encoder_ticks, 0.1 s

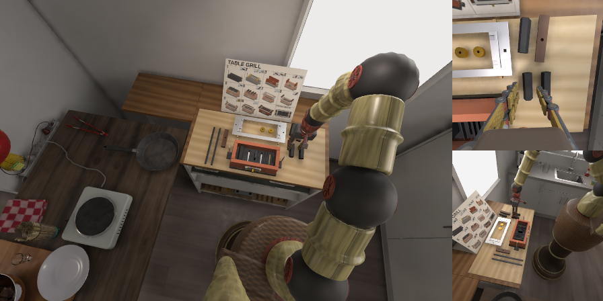R joints -4 46 16 98 0 19 -6, 592 44 75, 0 0 -100, 17 -99 0, 42. Torso joints 417. Base. Camera 37 214 1045, 38 15 -91, 36 -93 0
1999,2569,2235,3164,2054,2265,1979,42,417,0,0,2048

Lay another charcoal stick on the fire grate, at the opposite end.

1999,2573,2236,3161,2054,2263,1979,42,417,0,0,2048
